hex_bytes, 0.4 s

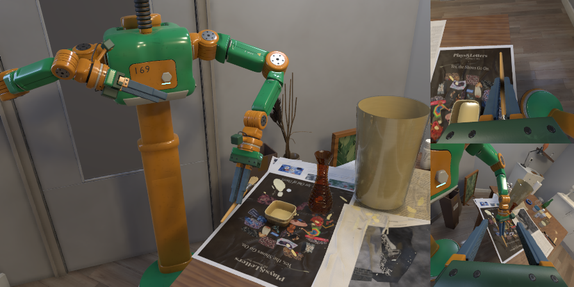R -164 295 900, 85 47 22, 42 -36 -84, 65. L 21 585 850, -30 80 -52, -88 -2 47, 9. Camera 673, -3 44 90, 100 6 0

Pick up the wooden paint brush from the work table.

6177D8A8757B7A4580433A857BE61B96065B556FFF
